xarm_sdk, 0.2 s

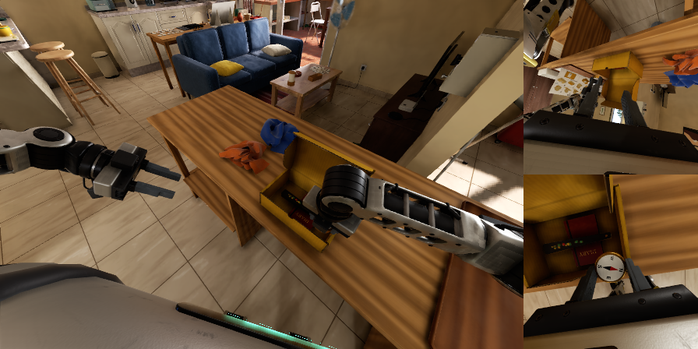R 346 -91 920, 21 -11 -97, -46 -89 0, 50. L 302 281 1021, 22 -80 -56, 97 26 0, 40. Base. Head 14 50. Camera 115 18 1348, 63 15 -76, 24 -97 0
right.set_servo_cartesian([345.9, -91.2, 920.2, 179.8, -13.8, -27.2])
right.set_gripper_position(388)
left.set_servo_cartesian([301.6, 280.9, 1020.8, 180.0, 56.2, 105.1])
left.set_gripper_position(307)
base.move(0.0, 0.0, 0.0)
head.move(13.9, 49.9)

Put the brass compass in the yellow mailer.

right.set_servo_cartesian([371.1, -33.9, 922.0, 180.2, -13.6, -27.9])
right.set_gripper_position(312)
left.set_servo_cartesian([301.5, 281.1, 1020.7, 179.9, 56.3, 105.1])
base.move(-0.1, 0.0, 0.0)
head.move(13.7, 49.8)
